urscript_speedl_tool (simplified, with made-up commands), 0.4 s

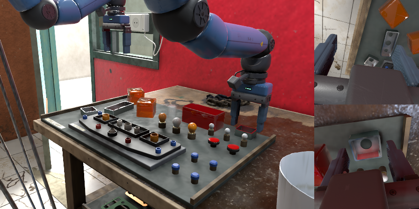R 263 273 703, 0 100 0, 77 0 -64, 64. L -151 107 1023, 0 100 0, 79 0 -61, 94. Base. Camera 320, 1 30 95, 100 -3 0

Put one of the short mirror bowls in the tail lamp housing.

right: speedl(in_tool([0.001, -0.001, 0.028, 0.00, 0.00, 0.00]), a=5)
right: rq_move(81)
left: speedl(in_tool([0.000, 0.000, 0.000, 0.00, 0.00, 0.00]), a=5)
left: rq_move(0)
set_base([0.000, 0.000, 0.000])
